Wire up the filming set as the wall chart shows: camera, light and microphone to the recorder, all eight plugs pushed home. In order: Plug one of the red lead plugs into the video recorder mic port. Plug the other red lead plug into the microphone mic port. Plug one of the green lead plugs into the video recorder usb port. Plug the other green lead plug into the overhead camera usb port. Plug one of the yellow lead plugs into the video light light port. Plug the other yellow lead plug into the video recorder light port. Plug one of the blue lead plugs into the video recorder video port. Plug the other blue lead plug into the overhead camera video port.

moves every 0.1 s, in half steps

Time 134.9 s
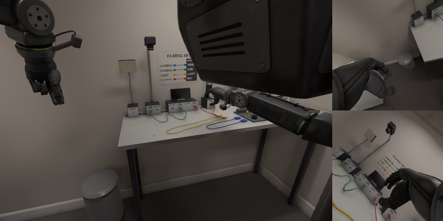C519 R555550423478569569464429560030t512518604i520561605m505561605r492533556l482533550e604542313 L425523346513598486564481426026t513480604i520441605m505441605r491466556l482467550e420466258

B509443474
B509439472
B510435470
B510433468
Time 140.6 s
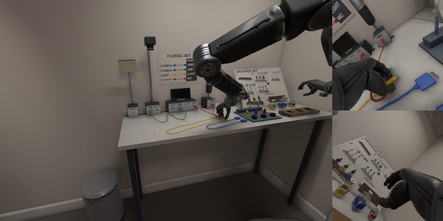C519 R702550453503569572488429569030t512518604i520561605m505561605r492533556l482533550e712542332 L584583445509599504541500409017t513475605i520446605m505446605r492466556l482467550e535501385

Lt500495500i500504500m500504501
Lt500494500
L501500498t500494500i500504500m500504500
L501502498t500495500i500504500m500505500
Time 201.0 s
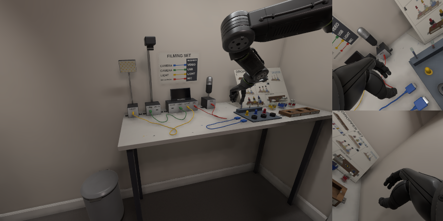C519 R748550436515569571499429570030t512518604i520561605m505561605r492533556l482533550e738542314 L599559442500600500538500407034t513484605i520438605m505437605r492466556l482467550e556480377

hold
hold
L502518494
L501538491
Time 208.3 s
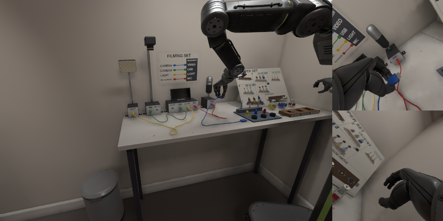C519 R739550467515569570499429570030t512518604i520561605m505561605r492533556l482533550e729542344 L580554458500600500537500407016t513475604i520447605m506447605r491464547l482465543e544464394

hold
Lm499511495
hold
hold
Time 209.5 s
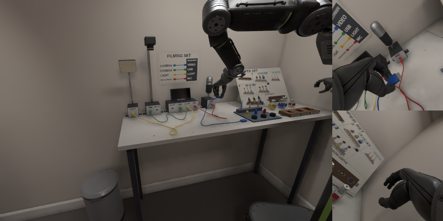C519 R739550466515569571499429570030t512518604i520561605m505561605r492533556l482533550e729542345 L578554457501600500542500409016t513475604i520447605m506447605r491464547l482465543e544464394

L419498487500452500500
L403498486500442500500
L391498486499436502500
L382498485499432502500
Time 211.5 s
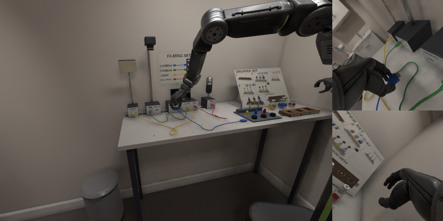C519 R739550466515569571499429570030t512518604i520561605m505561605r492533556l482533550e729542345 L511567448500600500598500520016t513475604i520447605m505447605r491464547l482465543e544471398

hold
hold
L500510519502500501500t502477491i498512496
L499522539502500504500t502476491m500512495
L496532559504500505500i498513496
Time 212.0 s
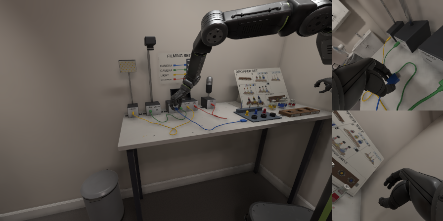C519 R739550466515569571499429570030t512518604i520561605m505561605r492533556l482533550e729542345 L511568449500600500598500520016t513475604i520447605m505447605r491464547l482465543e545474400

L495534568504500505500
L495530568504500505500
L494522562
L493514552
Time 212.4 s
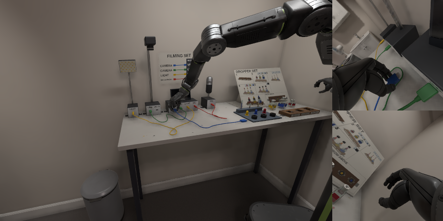C519 R739550466515569571499429570030t512518604i520561605m505561605r492533556l482533550e729542345 L510574461498600501598502520015t513475604i520447606m505447605r491464547l482465543e548483407

L492508542
L496504528
L499500513
hold
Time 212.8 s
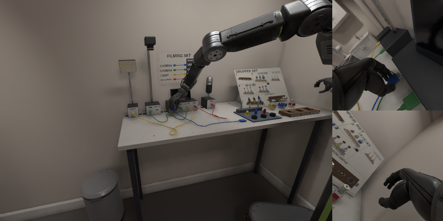C519 R739550466515569571499429570030t512518604i520561605m505561605r492533556l482533550e729542345 L508576467497600502598502520015t513475604i520447606m505447605r491464547l482465543e550488411

hold
hold
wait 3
L502496497
Lt501476490
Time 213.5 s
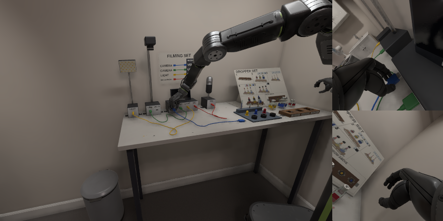C519 R739550466515569571499429570030t512518604i520561605m505561605r492533556l482533550e729542345 L508575467497600502598503520015t513475604i520447606m505447605r491464547l482465543e550488411

hold
hold
L501498498
hold
L502500501500498500500
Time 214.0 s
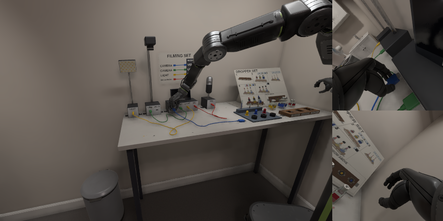C519 R739550466515569571499429570030t512518604i520561605m505561605r492533556l482533550e729542345 L508575467497600502598503520015t513475604i520447606m505447605r491464547l482465543e550487411

L501500503
L501500506
L501500506500498500500
L501498506
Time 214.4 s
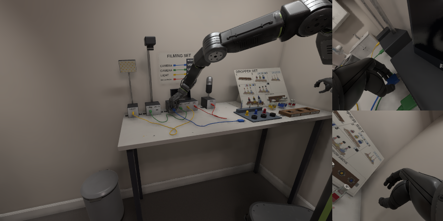C519 R739550466515569571499429570030t512518604i520561605m505561605r492533556l482533550e729542345 L508576468497600502598502521015t513475604i520447606m505447605r491464547l482465543e551488412

hold
L501498503503498499500
L500498504
L500498504504496500500
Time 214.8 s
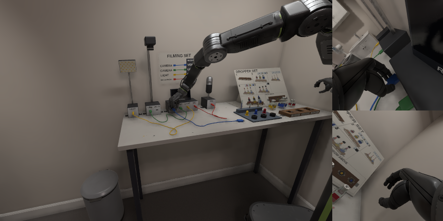C519 R739550466515569571499429570030t512518604i520561605m505561605r492533556l482533550e729542345 L508576469498600503597502522015t512475604i520447606m505447605r491464547l482465543e551489413

L501498506
L501498506504496500500
L500498507504498500500
L502500508504498500500
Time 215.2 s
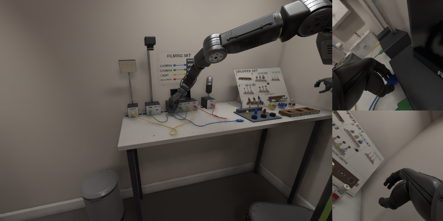C519 R739550466515569571499429570030t512518604i520561605m505561605r492533556l482533550e729542345 L508576469497600504597502524015t511475604i520448606m505447606r491464547l482465543e552490413

hold
Lt505477491m499513494
L504498505
hold
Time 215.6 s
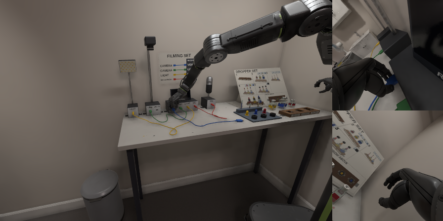C519 R739550466515569571499429570030t512518604i520561605m505561605r492533556l482533550e729542345 L508576470497600505597502525015t510475604i520447606m504446606r491464547l482465543e552490414

Lt507477491
hold
L503498507502500501500t507473489i498514495m500515493
Lt507472488i498515494m500515492
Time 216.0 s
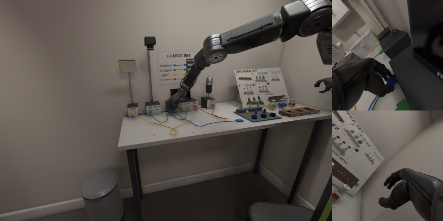C519 R739550466515569571499429570030t512518604i520561605m505561605r492533556l482533550e729542345 L508576470497600506597502525015t510475604i519447606m504446606r491464547l482465543e552490414

L504500509504498500500
L503500511
L501500513506496502500
L501500513
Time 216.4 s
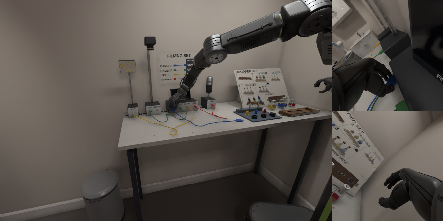C519 R739550466515569571499429570030t512518604i520561605m505561605r492533556l482533550e729542345 L508576470496600507596502527015t510475604i519448605m504447605r491464547l482465543e552490414

L503500514506496502500
L502500515
L504500517507498500500t510472487
L503500518507498500500
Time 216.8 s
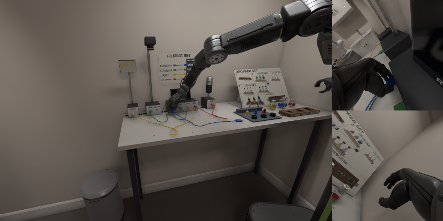C519 R739550465515569571499428570030t512518604i520561605m505561605r492533556l482533550e729542345 L507576471495599510596502529015t509475604i519448605m504446605r491464547l482465543e552491414

L504500517506498499500
hold
hold
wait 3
L503500507498504499500t506485495i499508497m500508497
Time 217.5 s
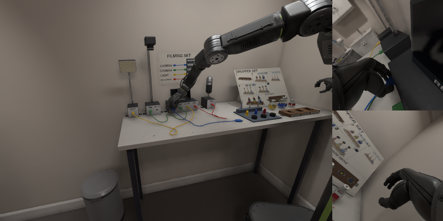C519 R739550465515569571499428570030t512518604i520561605m505561605r492533556l482533550e729542345 L507576471495599511595501530015t510475604i519448605m504447605r491464547l482465543e552491415

L503498502494508498500t500501500i500501500m500501500
L503498499i500499500m500499500
L504498500496504500500t500501500i500499500m500498500
Lt501501500i500498500m500498500
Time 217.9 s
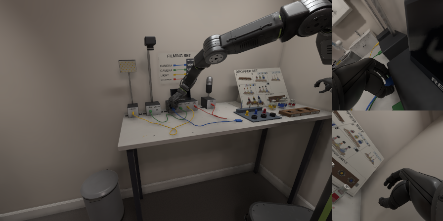C519 R739550466515569571499429570030t512518604i520561605m505561605r492533556l482533550e729542345 L507576472496600509596501527019t509477604i520446606m504445605r491464547l482465543e552490414

L504496498t501502500i500498500m500498500
L503492495t501507500i500492499m500492499r500502502l500500502
L503486492t502506500i500491499r500502503l500501503
L502474489t502505501i500494500m501496500r500502506l500502505
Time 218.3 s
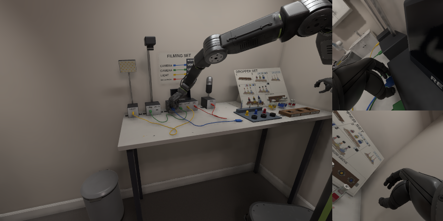C519 R739550466515569571499429570030t512518604i520561605m505561605r492533556l482533550e729542345 L508575471496600508596502526031t510482604i520439605m504438605r491465549l482466544e552490414

L504464486i500499501
L505452482l500500502
L508444476t501500500i500501500r500500502l501500501
L510438466r500500502l501500501
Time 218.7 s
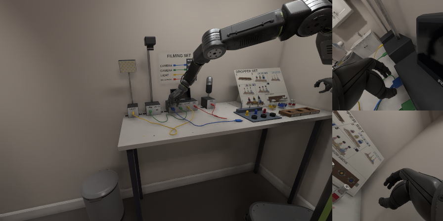C519 R739550466515569571499429570030t512518604i520561605m505561605r492533556l482533550e729542345 L508570470496600508596502527035t512484605i520437606m505437605r491466553l482467548e549484410

L514438459500502500500
L529452469498512499500l500500501
L548470480497524501500l500500501
L568486493497538501500
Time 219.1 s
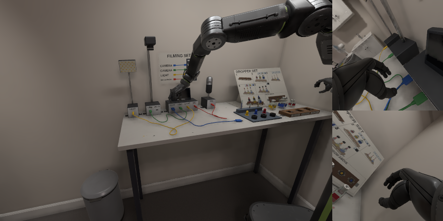C519 R739550466515569571499429570030t512518604i520561605m505561605r492533556l482533550e729542345 L512561464496600508598502521034t512484604i520437606m505437605r491466555l482467549e546476403

L584494498497550501500
L603496501497560501500
L615496501497568501500
L624496502497572501500
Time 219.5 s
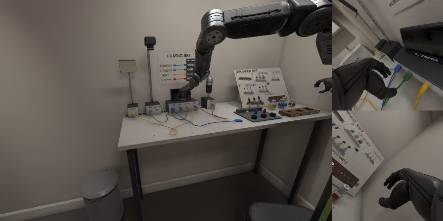C519 R739550466515569571499429570030t512518604i520561605m505561605r492533556l482533550e729542345 L525560465497600507600503496034t512484604i520437606m505437605r491466555l482467550e544471399

L628496503497574501500
L630496504497576501500
L630496504496576500500
L630496504496576500500
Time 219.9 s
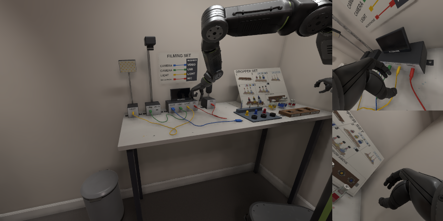C519 R739550466515569571499429570030t512518604i520561605m505561605r492533556l482533550e729542345 L547560466499600506587504451034t513484604i520437606m505437605r491466555l482467550e544469398

L630496504497576501500
L628496503497576501500
L628496503497574501500
L624496502497572501500
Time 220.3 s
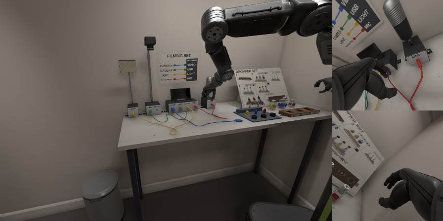C519 R739550466515569571499429570030t512518604i520561605m505561605r492533556l482533550e729542345 L568559467500600504560503420034t513484604i520437606m505437605r491466555l482467550e544471399

L618496504497568501500
L608496504497564501500
L601496505499558502500
L589496504499552502500
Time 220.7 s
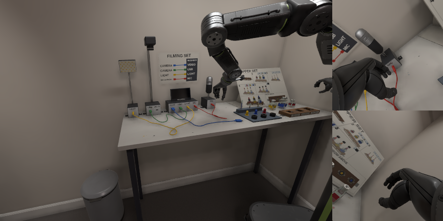C519 R739550466515569571499429570030t512518604i520561605m505561605r492533556l482533550e729542345 L586559468500600502527502404034t513484604i520437606m505437605r491466555l482467550e545475401

L579496502500546500500
L568498500498540499500
L555498499498532499500
L539498498500522500500
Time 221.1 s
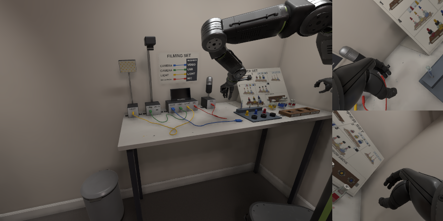C519 R739550466515569571499429570030t512518604i520561605m505561605r492533556l482533550e729542345 L597559469500600501504501400034t513484604i520437606m505437605r491466555l482467550e546478404

L520498498500512500500
L508498498
hold
hold
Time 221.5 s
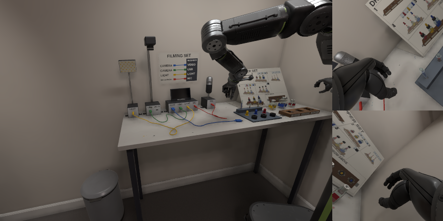C519 R739550466515569571499429570030t512518604i520561605m505561605r492533556l482533550e729542345 L600559469500600501499501400034t513484604i520437606m505437605r491466555l482467550e546479404

hold
B496500500
B484499501
B469497502
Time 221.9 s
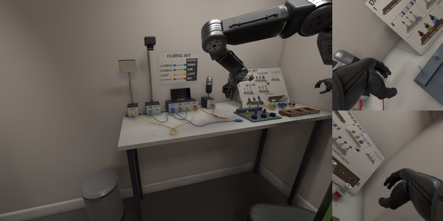C519 R739551465515570570499429571030t512518604i520561605m505561605r492533556l482533550e729542342 L599559467500600500499500400034t513484604i520437606m505437605r491466555l482467550e546479401

B456496502
B449496502
B448496503
B454497503
